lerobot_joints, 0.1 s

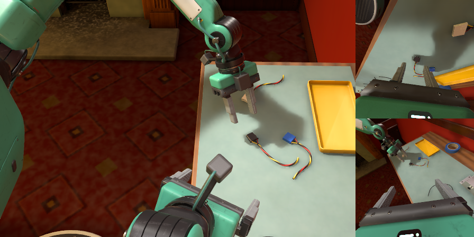R joints 69 34 -58 120 -105 65 14, 537 15 248, 28 73 -63, 92 -40 -5, 110. L joints -52 124 25 105 -57 31 -36, 593 349 71, 27 -37 -89, 82 57 1, 48. Torso joints 600. Camera 536 -304 789, -11 65 -75, 99 10 -6
{"right_j1.pos": 68.5, "right_j2.pos": 34.4, "right_j3.pos": -57.7, "right_j4.pos": 119.9, "right_j5.pos": -105.3, "right_j6.pos": 64.8, "right_j7.pos": 13.8, "right_grip.pos": 100, "left_j1.pos": -52.2, "left_j2.pos": 124.3, "left_j3.pos": 25.2, "left_j4.pos": 105.0, "left_j5.pos": -56.6, "left_j6.pos": 30.6, "left_j7.pos": -36.4, "left_grip.pos": 44, "t1.pos": 600.0}

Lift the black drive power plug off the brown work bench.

{"right_j1.pos": 68.6, "right_j2.pos": 34.4, "right_j3.pos": -57.7, "right_j4.pos": 120.1, "right_j5.pos": -105.4, "right_j6.pos": 64.8, "right_j7.pos": 13.9, "right_grip.pos": 100, "left_j1.pos": -56.9, "left_j2.pos": 129.4, "left_j3.pos": 27.1, "left_j4.pos": 101.3, "left_j5.pos": -55.5, "left_j6.pos": 30.2, "left_j7.pos": -36.0, "left_grip.pos": 44, "t1.pos": 600.0}
